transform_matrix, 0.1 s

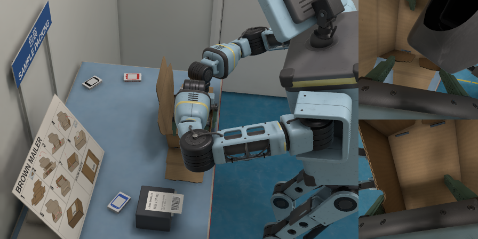R 447 -34 29, -8 26 -96, 98 19 -3, 110. L 447 85 84, 2 -1 -100, -98 -17 -2, 99. Base. Camera 122 1396 1435, 19 -70 -69, -95 -30 3
right matrix: -0.179 0.981 -0.081 0.447 0.947 0.194 0.256 -0.034 0.266 -0.031 -0.963 0.029; gripper: 0.110
left matrix: 0.171 -0.985 0.024 0.447 -0.985 -0.172 -0.008 0.085 0.012 -0.022 -1.000 0.084; gripper: 0.099
base: 0.000 0.000 0.000

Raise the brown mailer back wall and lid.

right matrix: -0.176 0.979 -0.102 0.447 0.947 0.196 0.253 -0.034 0.267 -0.052 -0.962 0.075
left matrix: 0.172 -0.985 -0.016 0.446 -0.985 -0.172 -0.006 0.088 0.003 0.017 -1.000 0.069; gripper: 0.100
